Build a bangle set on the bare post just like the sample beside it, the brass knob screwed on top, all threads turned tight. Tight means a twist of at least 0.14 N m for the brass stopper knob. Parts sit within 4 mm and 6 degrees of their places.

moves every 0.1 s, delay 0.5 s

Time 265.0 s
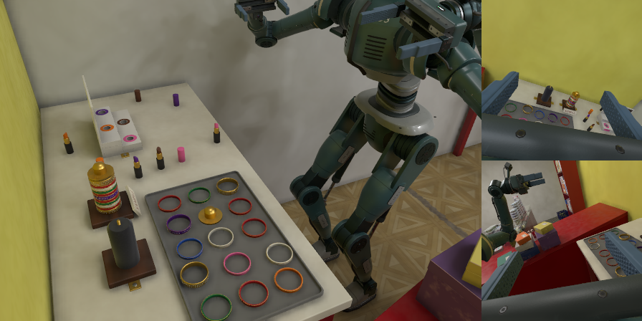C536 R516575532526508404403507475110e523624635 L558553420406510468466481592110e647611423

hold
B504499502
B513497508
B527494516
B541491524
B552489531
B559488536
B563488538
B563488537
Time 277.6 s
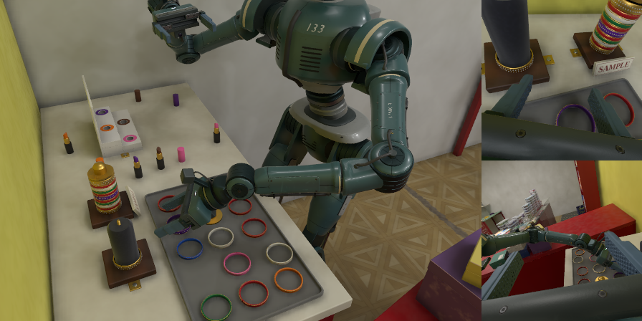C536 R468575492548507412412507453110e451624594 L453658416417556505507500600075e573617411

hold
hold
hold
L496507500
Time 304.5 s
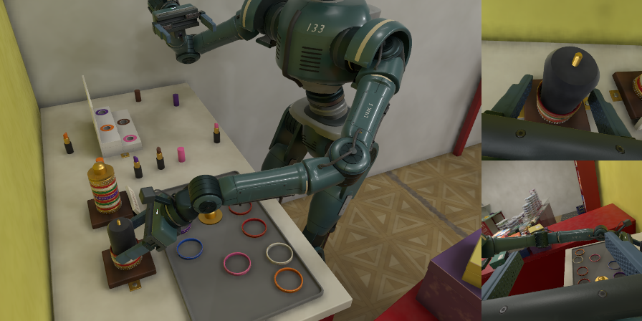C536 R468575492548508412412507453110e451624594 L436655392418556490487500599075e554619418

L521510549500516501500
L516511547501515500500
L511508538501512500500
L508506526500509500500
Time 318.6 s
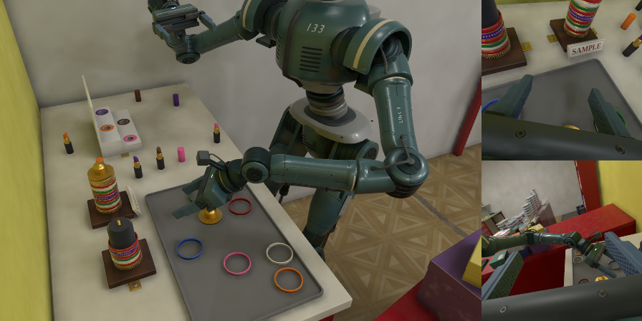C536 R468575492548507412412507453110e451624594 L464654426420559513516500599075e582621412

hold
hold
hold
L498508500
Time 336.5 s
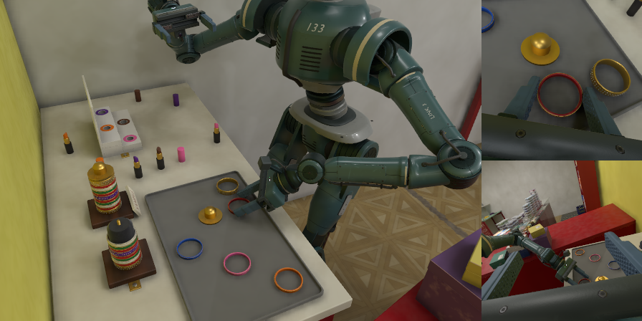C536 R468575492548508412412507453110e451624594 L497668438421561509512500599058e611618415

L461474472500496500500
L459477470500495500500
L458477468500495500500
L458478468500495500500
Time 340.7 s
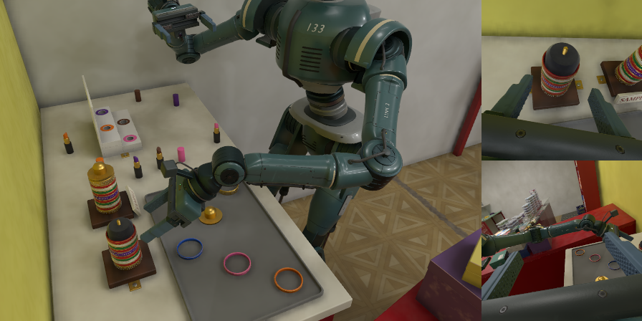C536 R468575492548507412412507453110e451624594 L452643396421561491488500599075e567616412

L527513548501510500500
L527513547500510500500
L528513547500510500500
L528512547500511500500
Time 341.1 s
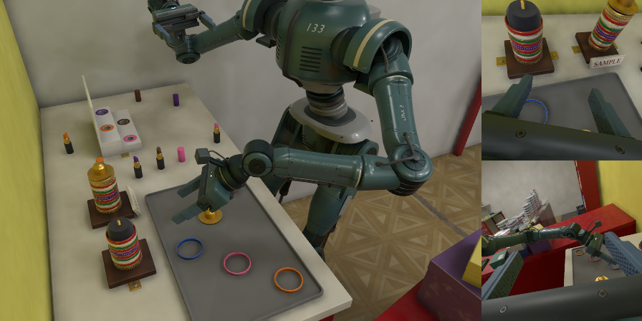C536 R468575492548507412412507453110e451624594 L465647414421561501502501600075e582619410

L526512544501510500500
L524512542501509499500
L519509533500507500500
L514506523500505500500
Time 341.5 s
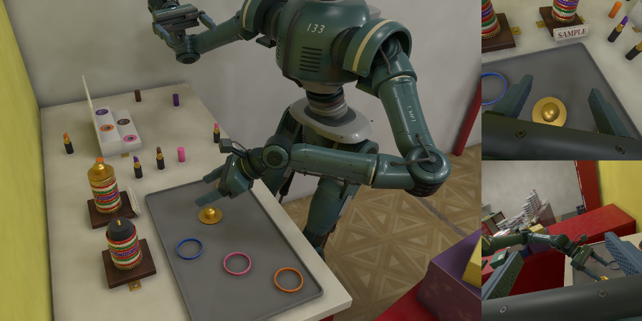C536 R468575492548507412412507453110e451624594 L476652434421561512515501599075e592620411

L507503511
L502501504
hold
L500500500500501500500
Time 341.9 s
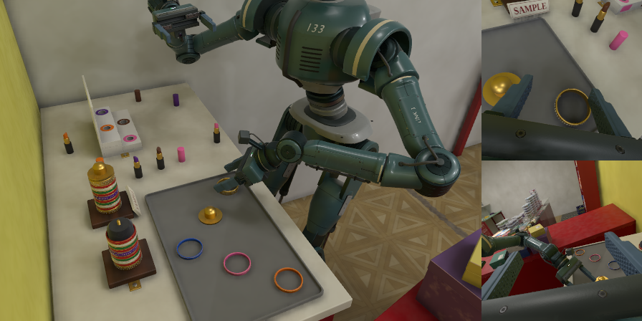C536 R468575492548507412412507453110e451624594 L487657452424561523528500596075e599622413

hold
hold
L497508501
L495515502e494506502
L495518502
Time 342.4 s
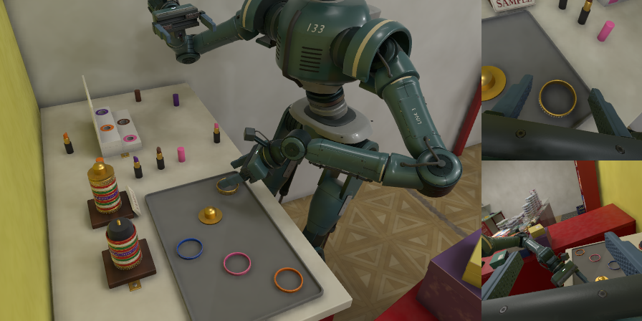C536 R468575492548507412412507453110e451624594 L490658456425561525531500595075e600623414

L496516501
L498514501
L499511500
L500506500
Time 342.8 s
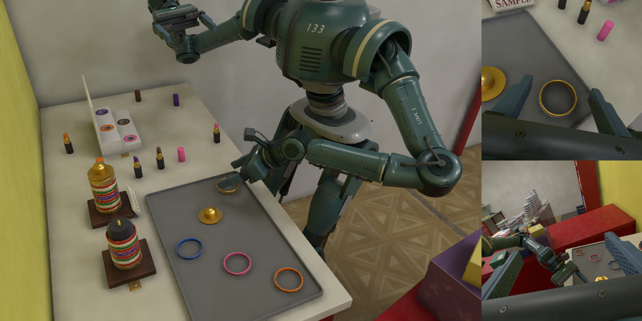C536 R468575492548508412412507453110e451624594 L489659456425561525532500595075e600623414

hold
hold
L500500500500500500481
hold
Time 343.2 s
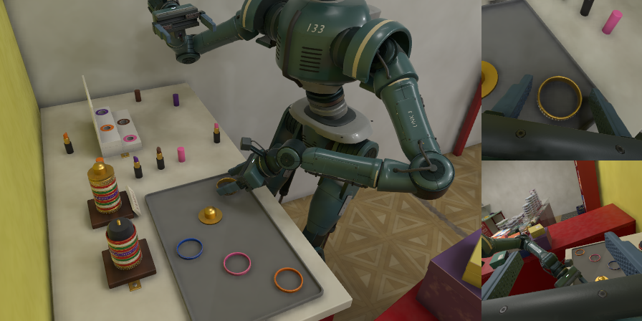C536 R468575492548508412412507453110e451624594 L487666457425561525532500595075e598626415

hold
hold
hold
L500500500500500500495
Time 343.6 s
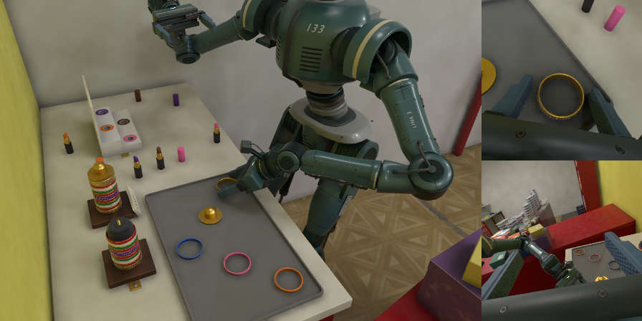C536 R468575492548508412412507453110e451624594 L488668457425561525532500595075e598627416

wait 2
L500489499
L499477498500499500500
L492467490500498500500
L484466481500497500500
L475469470500495500500
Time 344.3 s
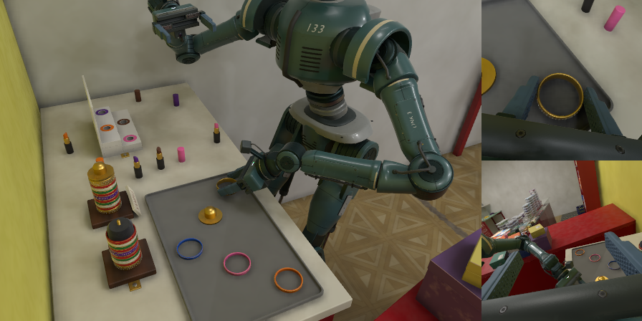C536 R468575492548508412412507453110e451624594 L488668457425561526532500595060e598627416

L471476465500493500500e480491494
L468480461500491500500e478492495
L468481461500491500500
L468481460500492500500
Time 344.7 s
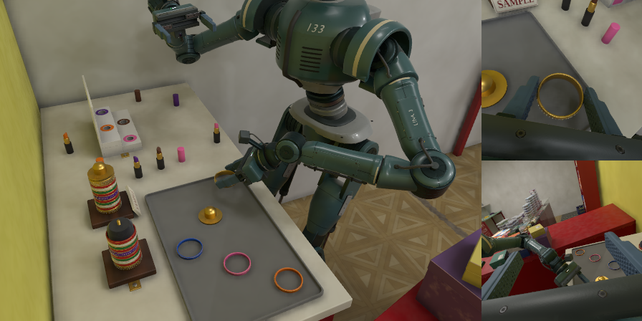C536 R468575492548507412412507453110e451624594 L485658454424561524530500595060e598624414

L468480460499492501500
L468480460499492501500
L468480460499491500500
L468481461500491500500
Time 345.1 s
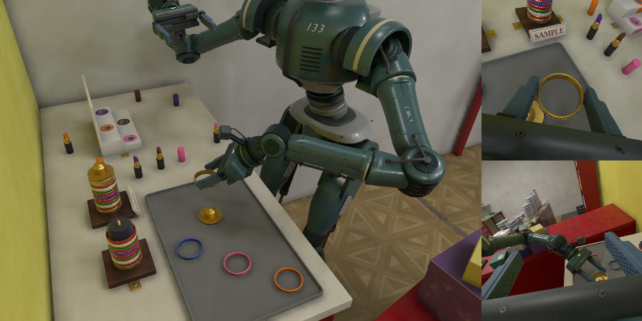C536 R468575492548508412412507453110e451624594 L473648440423561516520500598060e590620411

L468482460500492500500
L469487461500492500500
L470491462500492501500
L471496464499493501500
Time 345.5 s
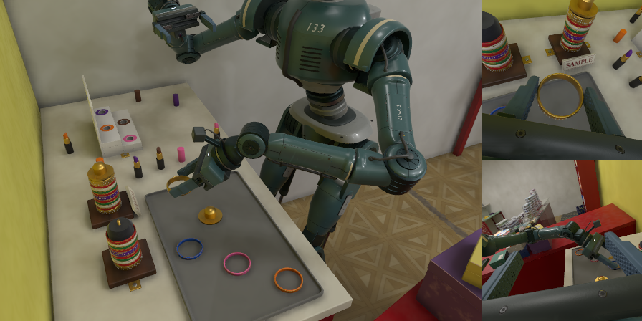C536 R468575492548508412412507453110e451624594 L460640423421561507509500600060e579618411

L473498466499493500500
L478500473499494500500
L485501481500496500500
L493501489
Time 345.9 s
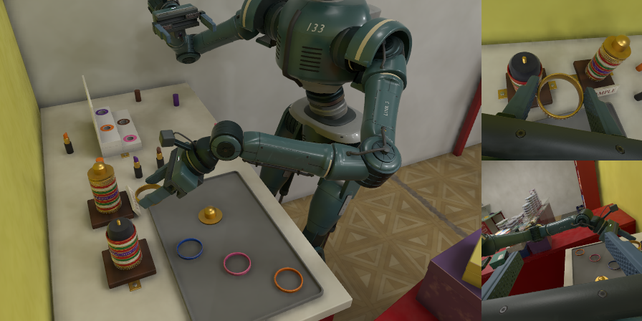C536 R468575492548508412412507453110e451624594 L447633407421561498497499600060e566614412

hold
hold
hold
L499508501
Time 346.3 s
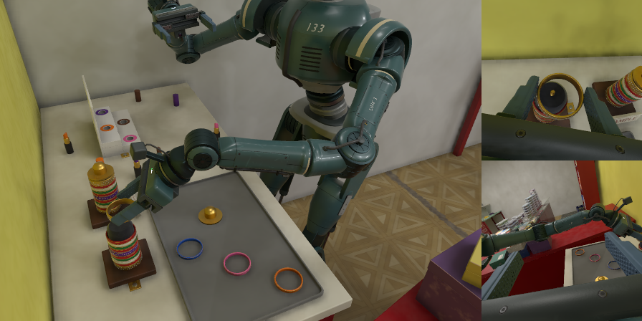C536 R468575492548508412412507453110e451624594 L437633394421561491489500599060e553611415

L499515501
L499517501
L500514500
L500514500
L500513500499500500515
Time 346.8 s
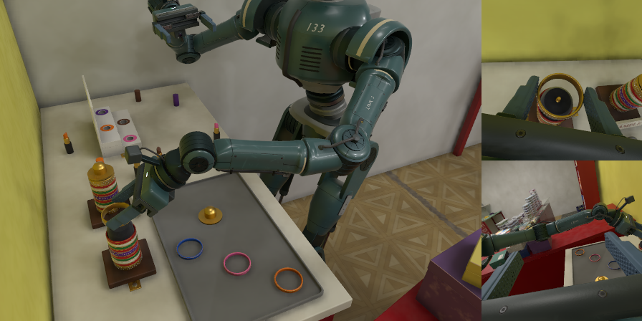C536 R468575492548508412412507453110e451624594 L436633392421561491488500599060e551610416

L500509500
hold
hold
hold
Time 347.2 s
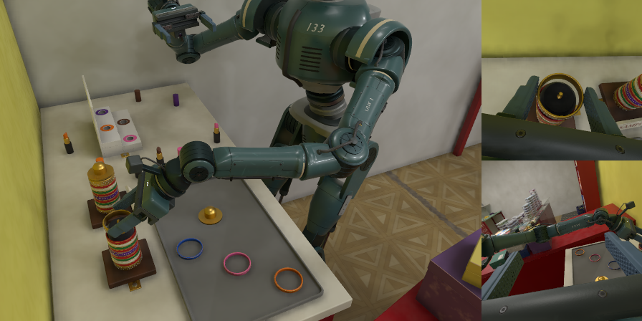C536 R468575492548508412412507453110e451624594 L435639392421561491488500599060e551613417

hold
L513498502
L526496504
L537495506
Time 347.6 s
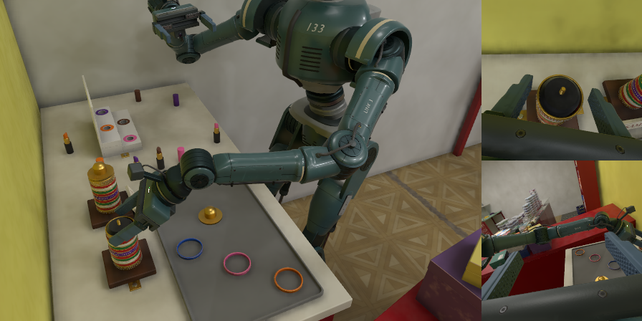C536 R468575492548508412412507453110e451624594 L435642392421561490488501599075e551614418

L539496510501499499500
L534501513503497495500
L527506515505494490475
L522510517506491486500
L519511519507490485500
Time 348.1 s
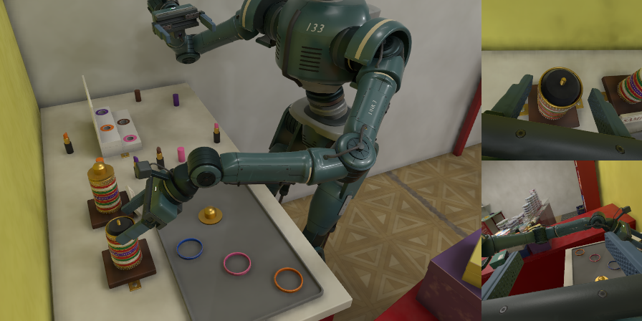C536 R468575492548507412412507453110e451624594 L440642393421561490488501599075e557615415

L517512521507490484500
L516513521507490484500e490493500
L516513521507490484500e488494501
L517512521507490484500
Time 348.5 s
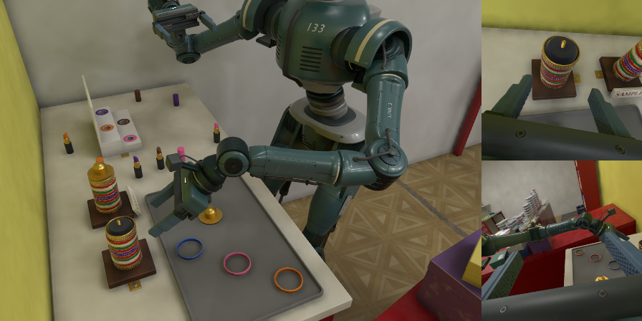C536 R468575492548507412412507453110e451624594 L455642398426566489483498599074e569616411

L517511522507490485500
L517512522507490485500
L517512522507490484500
L517511521507490484500
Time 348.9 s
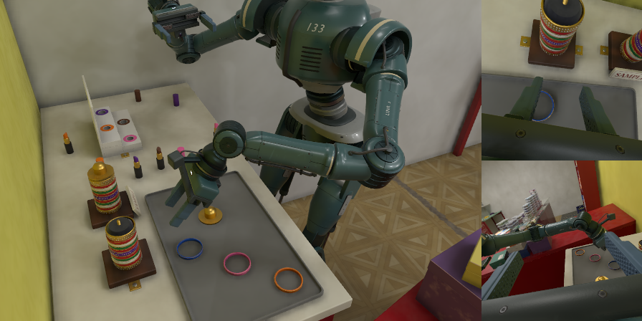C536 R468575492548507412412507453110e451624594 L462647406444582486468494594050e567614411

L517510522507490485500
L518510522507490485500
L516510520506491486500
L514508517506492487500
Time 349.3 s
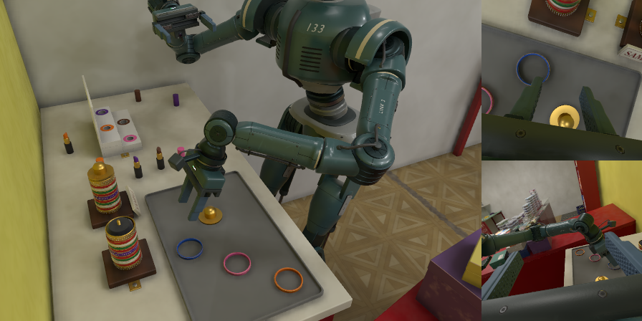C536 R468575492548508412412507453110e451624594 L469652415466593489453493588050e562613412

L508505511504495492500
hold
hold
hold
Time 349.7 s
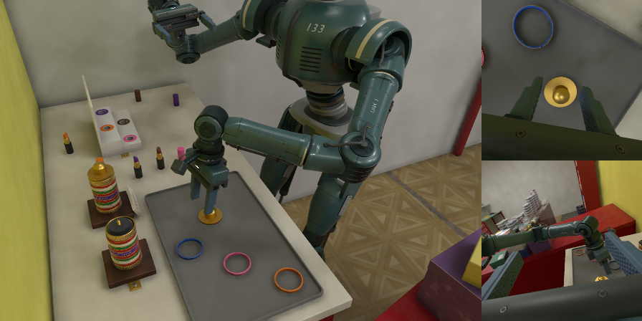C536 R468575492548508412412507453110e451624594 L476656425488599495439497579050e556614415

L500508500
L500515500
L500519500
L500517500
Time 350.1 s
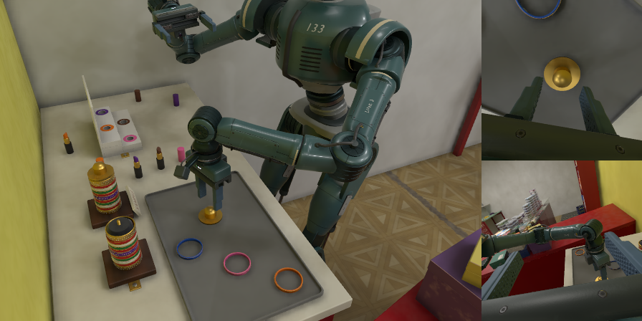C536 R468575492548508412412507453110e451624594 L480658429500600500433500574050e553614416

L500515501
L500512500
L500507500
hold
L500500500
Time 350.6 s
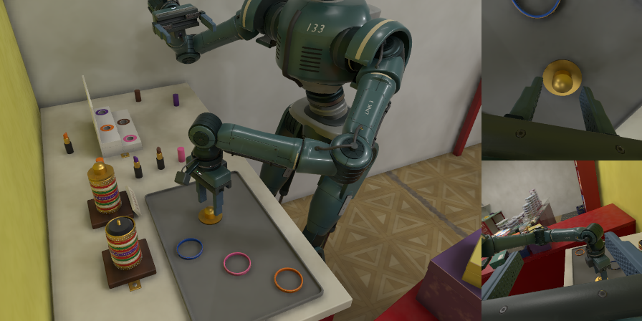C536 R468575492548508412412507453110e451624594 L480663429500600500433500574050e554616417

L500500500500500500473
hold
hold
hold
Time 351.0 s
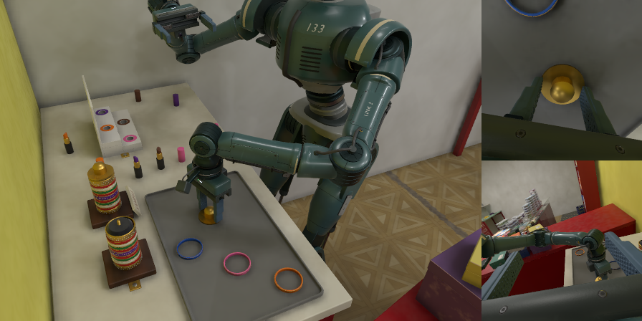C536 R468575492548508412412507453110e451624594 L480668430500600500433500574050e554618418

hold
hold
hold
hold
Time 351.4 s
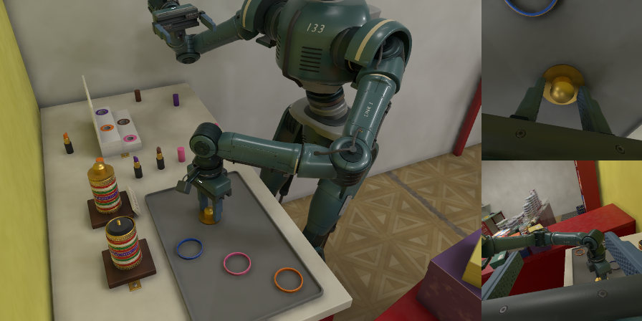C536 R468575492548508412412507453110e451624594 L480668430500600500433500574039e554618418

L500487499
L500474497500499500500
L500465492500496500500
L501466488500493500500
L500470482500488500500
L500476479500483500500
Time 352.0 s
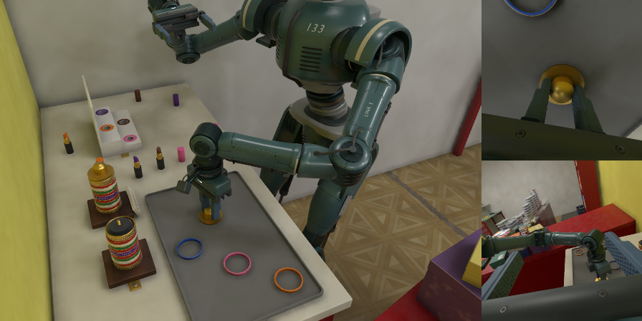C536 R468575492548508412412507453110e451624594 L480668430500600500433500574029e554618418

L501481477500480500500
L501482476500479500500e503484494
L501483474499480500500e502482494
L501483474499480500500
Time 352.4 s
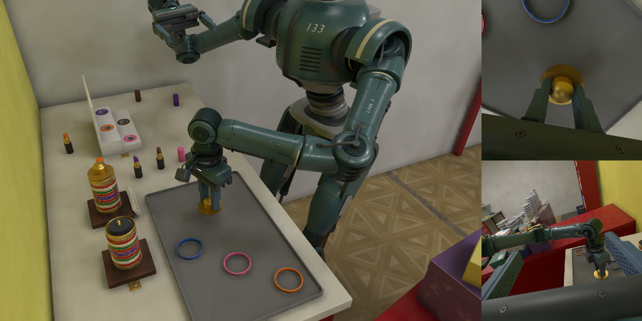C536 R468575492548507412412507453110e451624594 L480656427500600500429500571029e554613416

L501483475500480500500
L501482475500480500500
L501482474500480500500
L501483475500480500500
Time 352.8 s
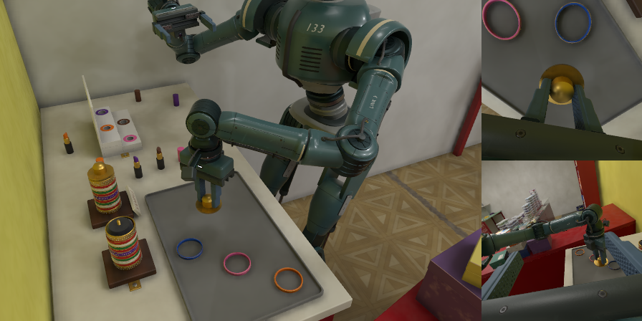C536 R468575492548508412412507453110e451624594 L481648417500600501413500549029e554608414

L501483475500480500500
L501483475499480500500
L501482474499480500500
L501483475500480500500
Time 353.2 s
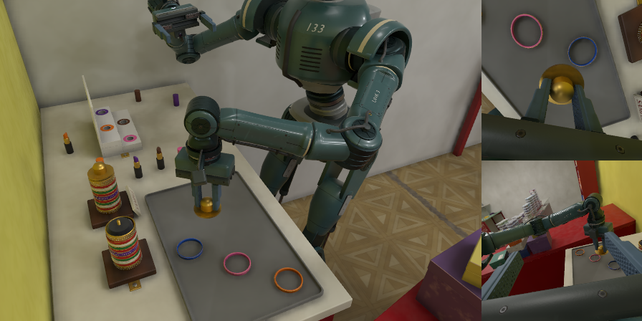C536 R468575492548508412412507453110e451624594 L481640407500600500402500522029e554603412

L501484477500482500500
L501487481500485500500
L500492489499491500500
hold
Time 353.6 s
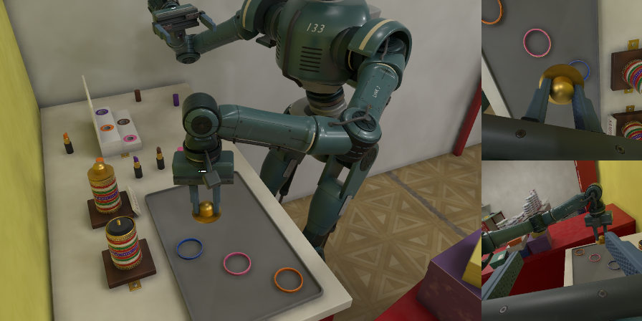C536 R468575492548508412412507453110e451624594 L482634396500600500400500493029e553598412

hold
hold
B500500499
B504500489
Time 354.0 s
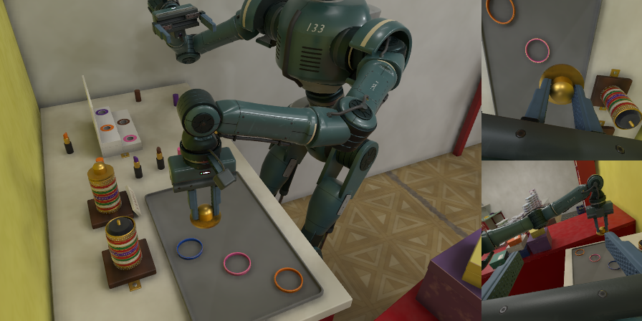C536 R468575492548508412412507453110e451624594 L482627387500600501405500468029e549593413

L500499500 B512500472
B520500454
B525500443
B526500440
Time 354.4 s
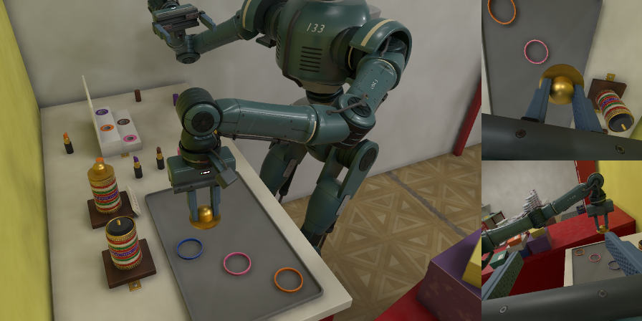C536 R468575492548508412412507453110e451624594 L482627386500600500406500465029e549592414

B524500445
B519500457
B510500477
hold
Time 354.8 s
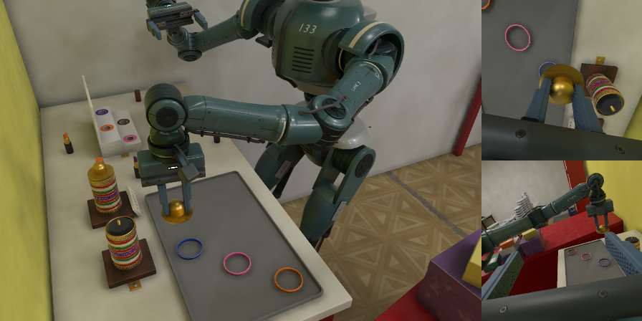C536 R460575497539508408408507461110e452624599 L464627390500600500403500474029e537592412

hold
hold
hold
hold
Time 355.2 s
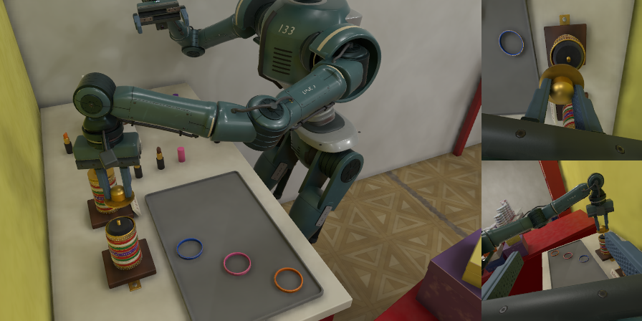C536 R448575507526507404403507475110e455624610 L436627401500600499401500488029e510592412

hold
L501500499
L501504493
L502509486
